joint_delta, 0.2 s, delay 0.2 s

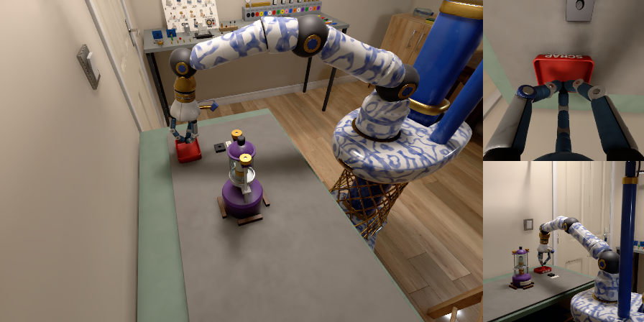R joints 24 58 -5 47 4 66 -75, 659 -289 77, 14 -7 -99, 67 74 4, 7, tips 0 -11 146, 9 5 146, -11 7 146. Torso joints 530. Base. Camera 804 342 567, -35 -62 -70, -86 51 -2

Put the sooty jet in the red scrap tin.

R501508500493500494500493t500507497i491495495m508495496 B500500500
